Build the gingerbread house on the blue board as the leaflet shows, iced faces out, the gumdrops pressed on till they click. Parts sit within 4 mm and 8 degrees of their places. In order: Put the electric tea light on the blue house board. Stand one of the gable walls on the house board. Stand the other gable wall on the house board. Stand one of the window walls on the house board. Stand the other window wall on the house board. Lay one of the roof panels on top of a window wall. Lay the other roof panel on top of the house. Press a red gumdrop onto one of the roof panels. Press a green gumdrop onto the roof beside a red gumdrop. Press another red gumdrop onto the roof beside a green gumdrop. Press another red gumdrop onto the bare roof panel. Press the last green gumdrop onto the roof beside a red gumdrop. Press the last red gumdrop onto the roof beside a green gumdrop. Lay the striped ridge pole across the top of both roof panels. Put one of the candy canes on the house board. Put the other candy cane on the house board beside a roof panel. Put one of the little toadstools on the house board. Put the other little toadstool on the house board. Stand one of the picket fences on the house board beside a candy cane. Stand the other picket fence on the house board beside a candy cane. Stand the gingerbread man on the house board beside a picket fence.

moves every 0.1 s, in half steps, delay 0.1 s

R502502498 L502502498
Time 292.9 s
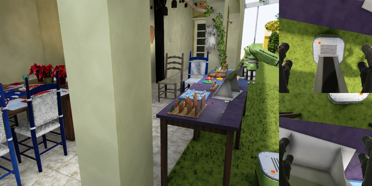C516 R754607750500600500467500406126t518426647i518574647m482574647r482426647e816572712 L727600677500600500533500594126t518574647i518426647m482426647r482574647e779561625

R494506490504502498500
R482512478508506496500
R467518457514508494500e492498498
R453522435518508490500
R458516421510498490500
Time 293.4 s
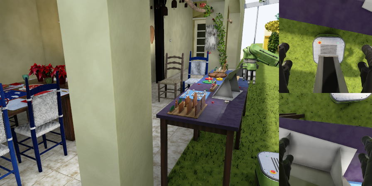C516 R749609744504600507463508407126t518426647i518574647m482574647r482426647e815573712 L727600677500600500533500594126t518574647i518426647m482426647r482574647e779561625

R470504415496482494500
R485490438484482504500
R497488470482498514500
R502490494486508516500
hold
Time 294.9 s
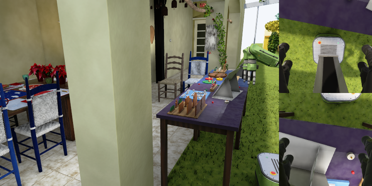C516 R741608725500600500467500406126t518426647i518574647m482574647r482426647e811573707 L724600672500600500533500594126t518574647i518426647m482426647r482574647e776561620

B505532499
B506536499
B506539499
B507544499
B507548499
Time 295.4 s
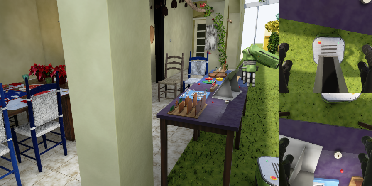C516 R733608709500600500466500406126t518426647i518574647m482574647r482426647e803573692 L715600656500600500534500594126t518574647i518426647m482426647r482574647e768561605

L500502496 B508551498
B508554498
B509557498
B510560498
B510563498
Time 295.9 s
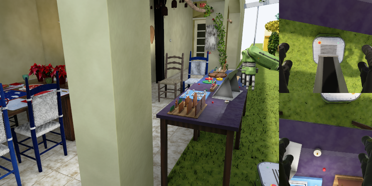C516 R720608685500600500466500406126t518426647i518574647m482574647r482426647e791573668 L702600632500600500534500594126t518574647i518426647m482426647r482574647e755561582

B510565498
B510567498
B511569498
B511570498
B511571498
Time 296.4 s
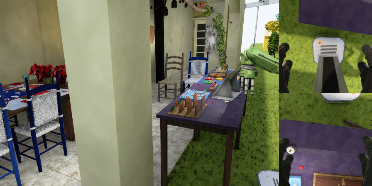C516 R705608658500600500465500406126t518426647i518574647m482574647r482426647e774573639 L687600606500600500535500594126t518574647i518426647m482426647r482574647e738561552

B511572497
B512572497
B512572498
B512572498
B511573498
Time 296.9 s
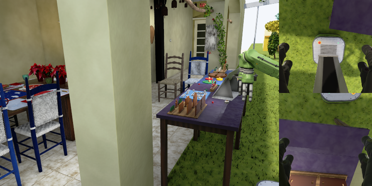C516 R685608623500600500464500407126t518426647i518574647m482574647r482426647e756573606 L666600570500600500536500593126t518574647i518426647m482426647r482574647e719561520

B511572498
B511571498
B511570497
B511567497
B510566498
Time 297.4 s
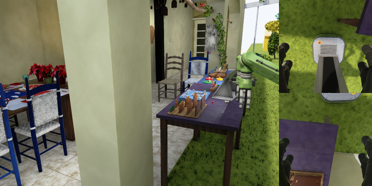C516 R667608591500600500463500407126t518426647i518574647m482574647r482426647e738573574 L648600539500600500537500593126t518574647i518426647m482426647r482574647e700561488

B510563498
B509561498
B509559498
B509557498
B509553498
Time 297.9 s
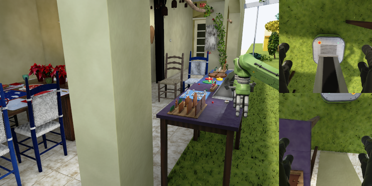C516 R651608564500600500463500407126t518426647i518574647m482574647r482426647e722573545 L632600512500600500537500593126t518574647i518426647m482426647r482574647e683561460

B508549499
B507546499
B507542499
B506538499
B505534499
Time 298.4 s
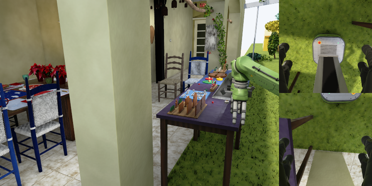C516 R639608543500600500462500407126t518426647i518574647m482574647r482426647e709573524 L619601491500600500538500593126t518574647i518426647m482426647r482574647e670561438

B504529499
B504525499
B503521499
B503517499
B502512500
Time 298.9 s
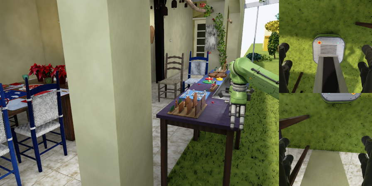C516 R632608532500600500462500408126t518426647i518574647m482574647r482426647e701573511 L613600480500600500538500592126t518574647i518426647m482426647r482574647e662561426

B501507500
B501503500
R504502502 B504503499
B509508499
B515514499
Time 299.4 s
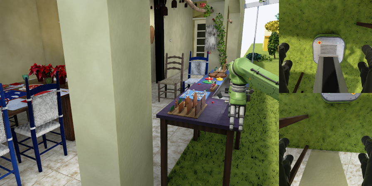C516 R630608529500600500462500408126t518426647i518574647m482574647r482426647e699573508 L610600478500600500538500592126t518574647i518426647m482426647r482574647e660561423

B521520499
B527525499
B532530498
B536534497
B540538497
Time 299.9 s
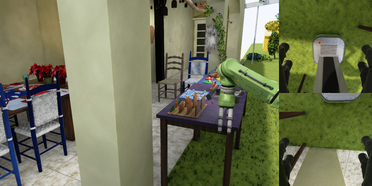C516 R614608523500600500461500408126t518426647i518574647m482574647r482426647e685573502 L594600472500600500539500592126t518574647i518426647m482426647r482574647e645561417

B544541497
B548544497
B550547497
B553550497
B554551497
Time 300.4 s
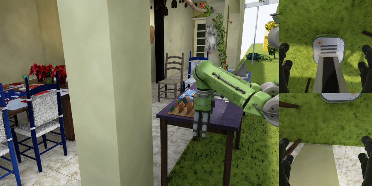C516 R587608514500600500460500408126t518426647i518574647m482574647r482426647e656573491 L567600463500600500540500592126t518574647i518426647m482426647r482574647e615561407

B555551496
B555552496
B555551496
B554550497
B552548497
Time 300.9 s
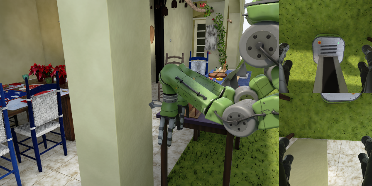C516 R548608501500600500459500409126t518426647i518574647m482574647r482426647e620573478 L527601450500600500541500591126t518574647i518426647m482426647r482574647e578561395

B549546497
B546543497
B543540497
B539536497
B534532498
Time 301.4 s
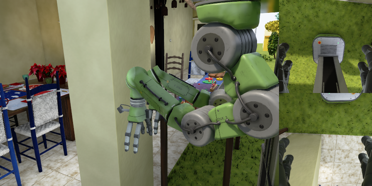C516 R517608491500600500458500409126t518426647i518574647m482574647r482426647e588573467 L495601440500600500542500591126t518574647i518426647m482426647r482574647e546561384

B529528498
B524522498
B518517499
B512512500
B506506500
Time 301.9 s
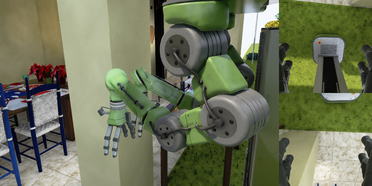C516 R501608486500600500458501409126t518426647i518574647m482574647r482426647e570573461 L478601435500600500542500591126t518574647i518426647m482426647r482574647e527561378

hold
hold
hold
hold
hold
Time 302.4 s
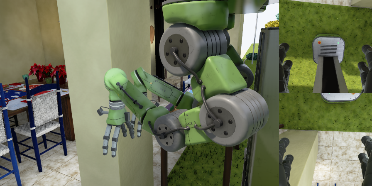C516 R501608486500600500458500409126t518426647i518574647m482574647r482426647e568573461 L478600435500600500542500591126t518574647i518426647m482426647r482574647e525561378

hold
hold
hold
hold
hold
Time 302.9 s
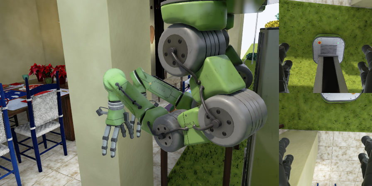C516 R500608486500600500458500409126t518426647i518574647m482574647r482426647e568573461 L478601435500600500542500591126t518574647i518426647m482426647r482574647e525561378

B503501500
B507502499
B512504499
B516505498
B521507498
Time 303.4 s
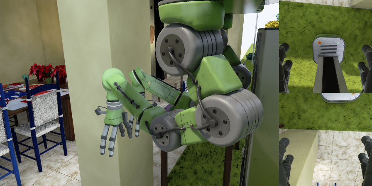C516 R497608486500600500457500410126t518426647i518574647m482574647r482426647e565573461 L475600435500600500543500590126t518574647i518426647m482426647r482574647e522561378

B525508497
B530510497
B534511496
B538513496
B541514496
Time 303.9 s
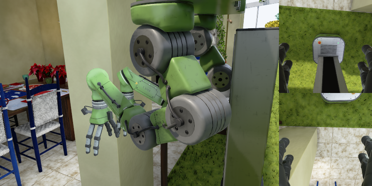C516 R485608489500600500456500410126t518426647i518574647m482574647r482426647e552573463 L462600438500600500544500590126t518574647i518426647m482426647r482574647e507561381

B545515495
B549515495
B552516494
B555517494
B557519494
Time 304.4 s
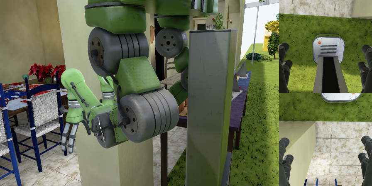C516 R458608494500600500455500411126t518426647i518574647m482574647r482426647e528573467 L435600444500600500545500589126t518574647i518426647m482426647r482574647e482561385

B559520494
B561520493
B563520493
B565520493
B565521493
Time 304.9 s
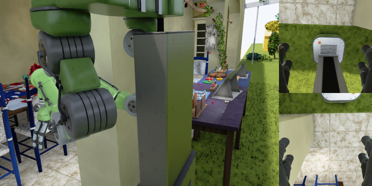C516 R428608501500600500453500412126t518426647i518574647m482574647r482426647e497573472 L403600451500600500547500588126t518574647i518426647m482426647r482574647e449561391

B566521493
B566522493
B566521493
B566521493
B565521493
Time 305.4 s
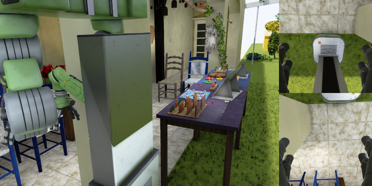C516 R395608509500600500450500413126t518426647i518574647m482574647r482426647e463573478 L368601461500600500550500587126t518574647i518426647m482426647r482574647e414561399

B563521493
B562520493
B560519494
B558519494
B556518494
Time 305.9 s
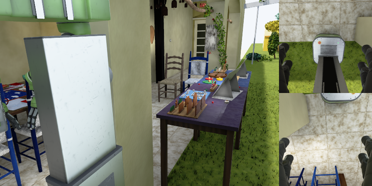C516 R361609519501600500448501414126t518426647i518574647m482574647r482426647e433573485 L333602471501600500552500586126t518574647i518426647m482426647r482574647e381561406

B553517494
B549516495
B546515495
B543514495
B540513496
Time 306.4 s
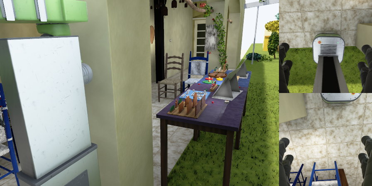C516 R339608525500600500447500415126t518426647i518574647m482574647r482426647e409573490 L311600478500600500553500585126t518574647i518426647m482426647r482574647e354561412

B536512497
B532510497
B526508497
B522507497
B517506498
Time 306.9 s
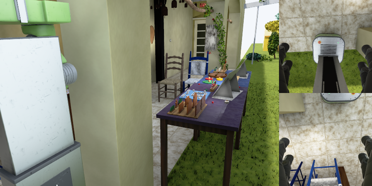C516 R322608531500600500446500416126t518426647i518574647m482574647r482426647e391572495 L293601484500600500554500584126t518574647i518426647m482426647r482574647e336560417

B513505498
B508503499
B505501500
B503500499
B505501496
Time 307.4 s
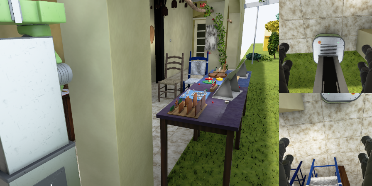C516 R317608533500600500445500416126t518426647i518574647m482574647r482426647e385572496 L288601485500600500555500584126t518574647i518426647m482426647r482574647e329561419

B508501492
B512502489
B516502487
B521503484
B525503480
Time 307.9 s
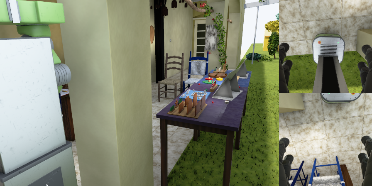C516 R316608537500600500442500418126t518426647i518574647m482574647r482426647e382573498 L285600491500600500558500582126t518574647i518426647m482426647r482574647e324561423

B527504477
B531504474
B535504471
B538504468
B541504465
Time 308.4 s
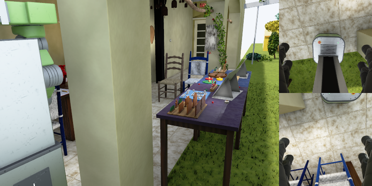C516 R311608549500600500435500424126t518426647i518574647m482574647r482426647e371573506 L277601506500600500565500576126t518574647i518426647m482426647r482574647e308561437

B544505463
B547506462
B550507460
B552507457
B555506455
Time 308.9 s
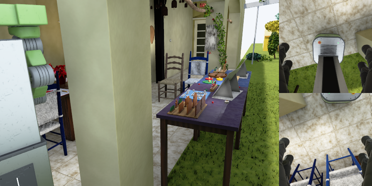C516 R304608568500600500425501433126t518426647i518574647m482574647r482426647e358573518 L264601530500600500575500567126t518574647i518426647m482426647r482574647e287561458

B557506454
B558506452
B559506450
B561506449
B563507449
